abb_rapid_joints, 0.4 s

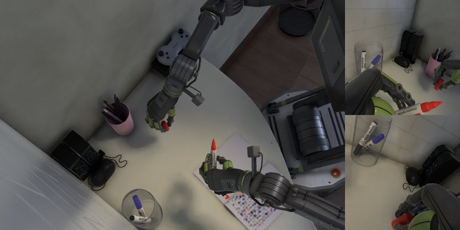R joints 86 7 -83 66 -112 58 -141, 608 90 105, -5 15 -99, 90 44 2, 9, tips 15 40 125, 22 63 127, 4 64 127, -12 73 122, -27 75 110. L joints 119 81 -116 117 92 -34 64, 487 253 190, 12 -71 -70, -98 -19 2, 10, tips 12 -28 125, 28 -51 125, 9 -56 125, -10 -38 58, -21 -41 53. Torso joints 285. Camera 531 564 1259, 4 -40 -91, -99 12 -10
T_ROB_R: MoveAbsJ [86.0,7.1,-82.7,65.7,-112.0,58.0,-140.9], vmax, fine, tool0;
T_ROB_R: g_MoveTo 8.8;
T_ROB_R: Set_thumb [14.8,39.8,124.7];
T_ROB_R: Set_index [21.7,63.2,127.1];
T_ROB_R: Set_middle [3.6,64.0,127.1];
T_ROB_R: Set_ring [-12.5,73.3,121.8];
T_ROB_R: Set_little [-27.2,74.7,109.5];
T_ROB_L: MoveAbsJ [118.5,80.8,-116.3,116.7,92.0,-34.3,63.9], vmax, fine, tool0;
T_ROB_L: g_MoveTo 9.8;
T_ROB_L: Set_thumb [12.1,-28.4,125.0];
T_ROB_L: Set_index [28.2,-50.7,125.4];
T_ROB_L: Set_middle [8.6,-55.7,124.9];
T_ROB_L: Set_ring [-9.6,-37.8,58.3];
T_ROB_L: Set_little [-21.5,-40.6,52.7];
Set_torso [285.4];

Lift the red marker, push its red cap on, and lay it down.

T_ROB_R: MoveAbsJ [86.3,18.5,-75.4,80.1,-106.5,59.0,-129.4], vmax, fine, tool0;
T_ROB_R: g_MoveTo 0.0;
T_ROB_R: Set_thumb [13.9,56.2,118.6];
T_ROB_R: Set_index [20.8,55.2,125.0];
T_ROB_R: Set_middle [4.1,55.3,123.6];
T_ROB_L: MoveAbsJ [117.4,77.9,-116.3,118.0,86.6,-32.9,71.0], vmax, fine, tool0;
T_ROB_L: g_MoveTo 0.0;
T_ROB_L: Set_thumb [18.3,-62.5,111.8];
T_ROB_L: Set_index [18.9,-35.2,118.0];
T_ROB_L: Set_middle [4.7,-39.1,115.7];
T_ROB_L: Set_ring [-9.7,-37.7,58.2];
T_ROB_L: Set_little [-21.0,-40.3,53.3];
